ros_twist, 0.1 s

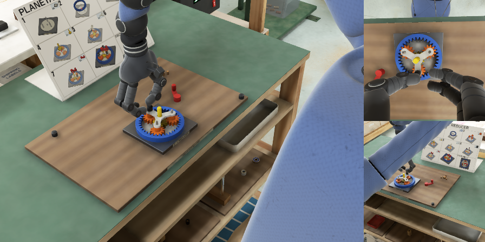R 646 -11 85, -6 -2 -100, -4 100 -1, 15, tips 0 -20 159, 15 18 160, -15 18 160. Camera -186 630 927, 55 -52 -65, -69 -72 -2

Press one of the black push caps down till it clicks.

twist: {linear: {x: 0.000, y: 0.006, z: -0.028}, angular: {x: 0.00, y: 0.00, z: 0.00}}
gripper: {position: 0.015}
thumb: {thumb_x: 0.000, thumb_y: 0.000, thumb_z: 0.000}
index: {index_x: 0.000, index_y: 0.000, index_z: 0.000}
middle: {middle_x: 0.000, middle_y: 0.000, middle_z: 0.000}
